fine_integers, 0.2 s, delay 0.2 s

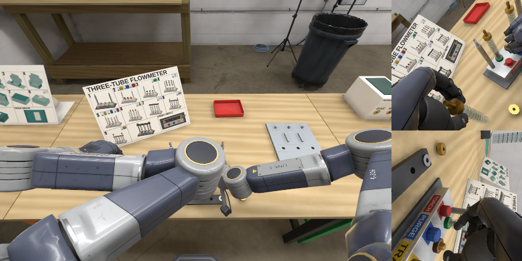R 458 -2 88, 71 0 -71, -1 100 -1, 22, tips 15 21 124, 15 73 125, 6 43 74, -10 40 66, -21 39 59. L 370 236 234, 3 -1 -100, -94 34 -4, 13, tips 16 -31 124, 23 -59 125, 7 -59 125, -10 -43 56, -22 -42 51. Base. Head 0 49. Camera 112 0 699, 66 0 -75, 0 -100 0
45753,-225,8768,-164,23544,-19,2207,1455,2105,12415,1513,7316,12549,631,4307,7426,-1010,4010,6581,-2148,3893,5936,36953,23602,23375,-17954,25554,-478,1282,1555,-3131,12380,2338,-5917,12502,698,-5909,12476,-1043,-4288,5565,-2174,-4159,5096,0,0,0,-20,8488

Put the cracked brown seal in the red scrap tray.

49060,-201,5481,-177,23538,40,2227,1469,2108,12417,1491,7234,12540,626,4325,7411,-1014,3995,6492,-2110,3899,5931,36941,23543,23417,-17953,25557,-476,0,1730,-5222,11603,2122,-4729,12031,550,-4914,11999,-1066,-4319,5518,-2128,-4154,5102,9,-6,1,-25,8484
